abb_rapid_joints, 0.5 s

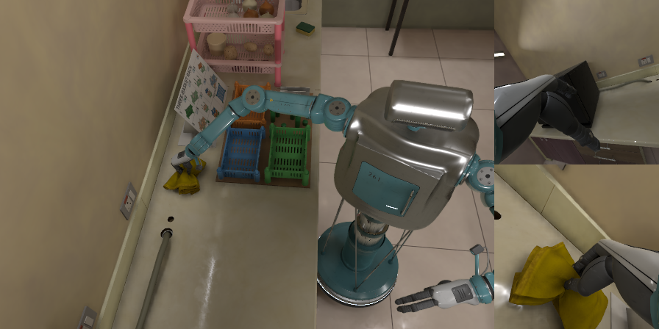R joints 74 83 -109 59 69 -31 64, 354 -763 47, 0 -1 -100, 46 -89 1, 8, tips 15 28 125, 21 50 126, 4 50 126. L joints 58 58 -24 114 89 -62 17, 481 203 394, 18 -51 -84, -79 44 -44, 96, tips 15 12 123, 21 -106 124, 4 -106 125. Torso joints 415. Base. Camera 928 68 1418, -45 -37 -81, -56 82 -6
T_ROB_R: MoveAbsJ [74.4,83.0,-109.4,59.2,68.8,-30.5,64.3], vmax, fine, tool0;
T_ROB_R: g_MoveTo 7.6;
T_ROB_R: Set_thumb [15.5,27.5,124.8];
T_ROB_R: Set_index [21.4,50.4,125.7];
T_ROB_R: Set_middle [3.9,49.8,125.9];
T_ROB_L: MoveAbsJ [57.7,58.1,-24.4,113.9,89.3,-62.2,17.4], vmax, fine, tool0;
T_ROB_L: g_MoveTo 96.0;
T_ROB_L: Set_thumb [15.2,12.0,123.1];
T_ROB_L: Set_index [21.2,-105.7,124.2];
T_ROB_L: Set_middle [4.1,-106.2,125.3];
Set_torso [415.2];
Set_base [0.0,0.0,0.0];

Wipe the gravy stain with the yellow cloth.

T_ROB_R: MoveAbsJ [74.2,82.9,-109.5,59.2,68.6,-30.3,64.7], vmax, fine, tool0;
T_ROB_R: g_MoveTo 85.4;
T_ROB_R: Set_thumb [15.5,-6.5,123.0];
T_ROB_R: Set_index [20.5,98.4,124.1];
T_ROB_R: Set_middle [3.6,96.0,124.4];
